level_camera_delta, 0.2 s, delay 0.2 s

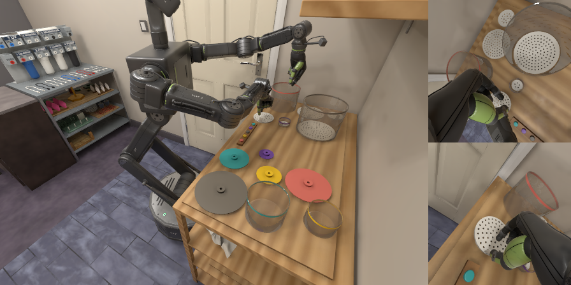R 247 557 974, 0 100 1, 50 -1 87, 10, tips 15 29 124, 16 64 125, 6 44 74, -10 40 66, -22 39 60. L 372 376 934, -40 86 -33, -66 -51 -54, 3, tips 15 -34 124, 16 -60 126, 7 -43 74, -10 -40 66, -22 -39 59. Base. Camera 635, -2 62 78, 100 3 0

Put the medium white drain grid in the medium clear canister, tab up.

R505539493500500500501t500500500i500500500m500500499r500500500l500500500 L500500500500500500501t500500500i500500500m500500500r500500500l500500499 B500500500
